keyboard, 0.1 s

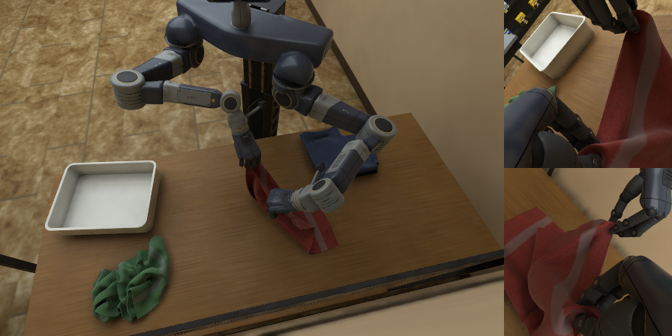R -11 828 513, 0 100 0, 45 0 -89, 0, tips 18 44 123, 23 59 127, 4 53 126, -13 47 122, -28 49 110. L 78 831 336, 0 100 1, 94 0 -33, 2, tips 13 -36 125, 19 -53 126, 4 -53 126, -13 -47 122, -28 -49 110. Base. Camera 1079, -1 86 50, 100 1 0

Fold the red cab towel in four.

R> a10 f14 s3 L> a11 f14 s3 e1 x2
